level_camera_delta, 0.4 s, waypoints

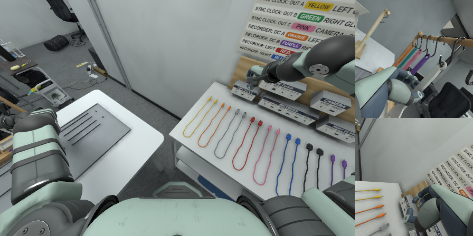R 299 332 405, 2 99 17, 8 -17 98, 7, tips 15 25 90, 15 53 92, 6 36 62, -8 34 56. L -833 403 286, -86 -4 51, 51 -4 86, 13, tips 13 -27 105, 20 -52 105, 5 -52 105, -8 -35 50. Base. Head 0 55. Camera 618, 0 82 57, 100 0 0

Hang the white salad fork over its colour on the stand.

R500500500500500500501t500500500i500501500m500501499r500500500 L500500500500500500502t500501500i500499500m500499500r500500500 B500500500
